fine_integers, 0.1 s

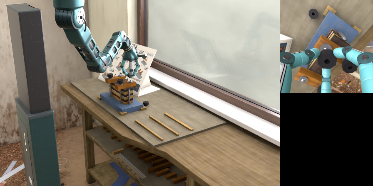R 526 268 221, 0 -1 -100, -100 -7 0, 30, tips 0 -22 152, 21 12 151, -21 12 152. Base. Camera -487 -1534 926, 48 80 -37, 86 -51 0
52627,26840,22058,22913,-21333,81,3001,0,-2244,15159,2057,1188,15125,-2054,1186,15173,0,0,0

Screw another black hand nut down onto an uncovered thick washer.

52673,27072,21729,23098,-21259,71,1515,0,-1276,14800,848,498,14596,-734,390,14581,2,0,-1
